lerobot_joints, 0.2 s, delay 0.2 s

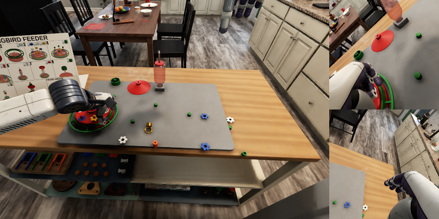R joints 138 29 -97 96 96 -102 86, 500 -120 444, 0 0 -100, 91 -42 0, 96, tips 15 -12 123, 21 106 124, 4 106 125, -13 107 122, -28 104 102. L joints 70 64 -77 123 49 -68 57, 524 238 89, 3 0 -100, -99 11 -3, 27, tips 16 -18 106, 16 -76 108, 6 -44 74, -10 -40 65, -22 -39 59. Torso joints 651. Base. Head 2 46. Camera 130 3 543, 69 3 -72, 4 -100 0
{"right_j1.pos": 138.4, "right_j2.pos": 29.3, "right_j3.pos": -97.0, "right_j4.pos": 96.3, "right_j5.pos": 96.1, "right_j6.pos": -102.0, "right_j7.pos": 85.8, "right_grip.pos": 100, "right_thumb_x.pos": 14.9, "right_thumb_y.pos": -12.0, "right_thumb_z.pos": 123.1, "right_index_x.pos": 21.1, "right_index_y.pos": 105.7, "right_index_z.pos": 124.2, "right_middle_x.pos": 4.0, "right_middle_y.pos": 106.3, "right_middle_z.pos": 125.3, "right_ring_x.pos": -12.5, "right_ring_y.pos": 106.7, "right_ring_z.pos": 121.6, "right_little_x.pos": -28.1, "right_little_y.pos": 104.4, "right_little_z.pos": 102.2, "left_j1.pos": 70.5, "left_j2.pos": 64.3, "left_j3.pos": -76.8, "left_j4.pos": 122.6, "left_j5.pos": 49.1, "left_j6.pos": -67.6, "left_j7.pos": 57.2, "left_grip.pos": 28, "left_thumb_x.pos": 15.9, "left_thumb_y.pos": -17.9, "left_thumb_z.pos": 106.2, "left_index_x.pos": 16.1, "left_index_y.pos": -76.4, "left_index_z.pos": 107.6, "left_middle_x.pos": 6.3, "left_middle_y.pos": -43.7, "left_middle_z.pos": 73.9, "left_ring_x.pos": -9.9, "left_ring_y.pos": -39.7, "left_ring_z.pos": 65.4, "left_little_x.pos": -21.5, "left_little_y.pos": -39.0, "left_little_z.pos": 59.5, "t1.pos": 650.5, "forward.pos": 0.0, "left.pos": 0.0, "turn_left.pos": 0.0, "pan.pos": 2.4, "tilt.pos": 46.2}

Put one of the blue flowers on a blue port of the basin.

{"right_j1.pos": 138.4, "right_j2.pos": 29.3, "right_j3.pos": -97.1, "right_j4.pos": 96.3, "right_j5.pos": 96.1, "right_j6.pos": -102.0, "right_j7.pos": 85.7, "right_grip.pos": 100, "right_thumb_x.pos": 14.9, "right_thumb_y.pos": -12.0, "right_thumb_z.pos": 123.1, "right_index_x.pos": 21.1, "right_index_y.pos": 105.6, "right_index_z.pos": 124.2, "right_middle_x.pos": 3.9, "right_middle_y.pos": 106.3, "right_middle_z.pos": 125.3, "right_ring_x.pos": -12.6, "right_ring_y.pos": 106.7, "right_ring_z.pos": 121.6, "right_little_x.pos": -28.1, "right_little_y.pos": 104.3, "right_little_z.pos": 102.2, "left_j1.pos": 72.7, "left_j2.pos": 49.6, "left_j3.pos": -79.5, "left_j4.pos": 125.1, "left_j5.pos": 47.6, "left_j6.pos": -71.4, "left_j7.pos": 56.9, "left_grip.pos": 28, "left_thumb_x.pos": 16.1, "left_thumb_y.pos": -17.3, "left_thumb_z.pos": 106.7, "left_index_x.pos": 15.9, "left_index_y.pos": -75.3, "left_index_z.pos": 107.6, "left_middle_x.pos": 6.3, "left_middle_y.pos": -43.7, "left_middle_z.pos": 73.4, "left_ring_x.pos": -10.4, "left_ring_y.pos": -40.3, "left_ring_z.pos": 65.8, "left_little_x.pos": -21.4, "left_little_y.pos": -39.0, "left_little_z.pos": 59.5, "t1.pos": 650.5, "forward.pos": -0.1, "left.pos": 0.0, "turn_left.pos": 0.0, "pan.pos": 2.4, "tilt.pos": 46.2}
